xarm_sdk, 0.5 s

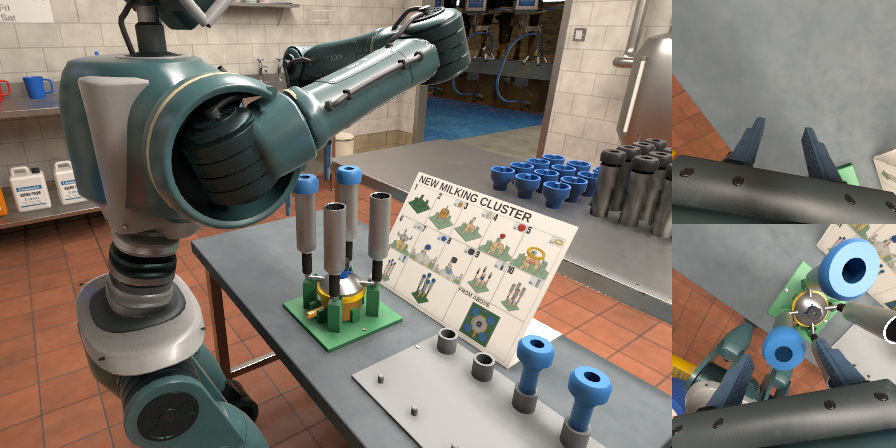R 303 54 326, -1 0 -100, 77 -64 -1, 78. L 369 330 134, 0 0 -100, 79 -62 0, 46. Base. Camera -132 -722 601, 50 76 -40, 84 -55 1
right.set_servo_cartesian([302.6, 53.6, 326.5, -179.6, 0.0, 50.3])
right.set_gripper_position(599)
left.set_servo_cartesian([369.3, 329.7, 134.3, -180.0, 0.3, 51.7])
left.set_gripper_position(359)
base.move(0.0, 0.0, 0.0)

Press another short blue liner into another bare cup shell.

right.set_servo_cartesian([338.3, -44.6, 336.6, -179.6, 0.1, 50.2])
left.set_servo_cartesian([369.4, 329.6, 134.1, -180.0, 0.3, 51.7])
base.move(0.0, 0.1, 0.0)
